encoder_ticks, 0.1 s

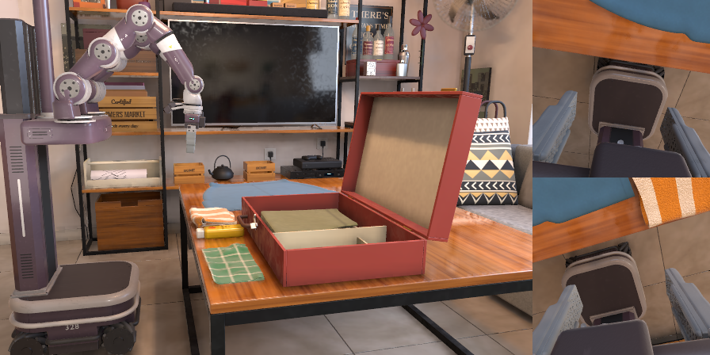R joints 1 42 -7 113 0 36 5, 444 -194 233, -8 0 -100, -9 -100 1, 86. L joints -16 40 5 95 2 47 13, 457 69 241, -12 1 -99, -3 -100 -1, 87. Torso joints 569. Base. Camera 344 -1824 423, 22 96 -18, 97 -23 0
2056,2531,1964,3333,2049,2462,2100,86,1864,2506,2105,3128,2066,2579,2201,87,569,0,0,2048

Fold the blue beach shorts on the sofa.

2049,2554,1969,3312,2056,2444,2187,83,1891,2524,2111,3115,2070,2554,2273,83,569,0,0,2048
